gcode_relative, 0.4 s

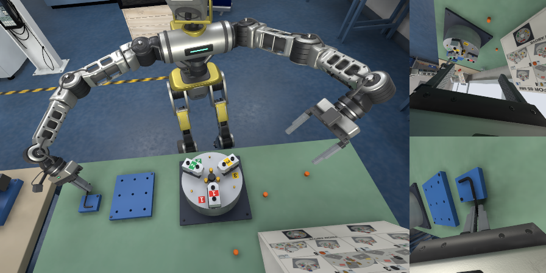R 472 -540 24, 37 42 -83, -14 -85 -50, 5. L 632 176 267, 14 -74 -66, 98 18 0, 100. Base. Camera 882 -134 757, -58 9 -81, 23 97 -6

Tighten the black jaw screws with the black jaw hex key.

T1 G91 G1 X-0.1 Y0.0 Z11.4 A0.0 B0.0 C0.0 S0.1
